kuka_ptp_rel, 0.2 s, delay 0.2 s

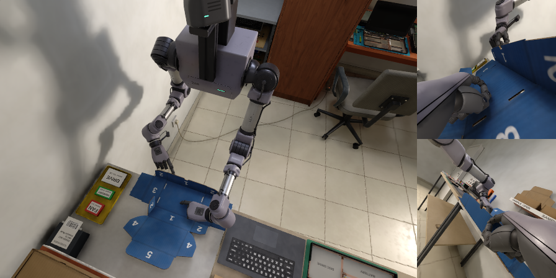R joints -25 1 124 52 -56 -58, 358 -121 836, 33 34 -88, 61 64 47, 0, tips 33 78 94, 27 116 119, 5 40 64, -11 37 59, -27 36 54. L joints 23 -3 74 53 -92 -83, 508 75 809, 1 -32 -95, -2 95 -32, 0, tips 32 -78 95, 26 -111 121, 5 -40 64, -11 -37 59, -27 -36 55. Torso joints 488. Base. Camera 769 242 1921, -51 -18 -84, -35 94 1

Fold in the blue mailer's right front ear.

R: PTP_REL {A1 -0.19, A2 5.59, A3 -1.46, A4 2.44, A5 4.77, A6 2.58}
R: SET_index({index_x -0.5, index_y -1.5, index_z 0.6})
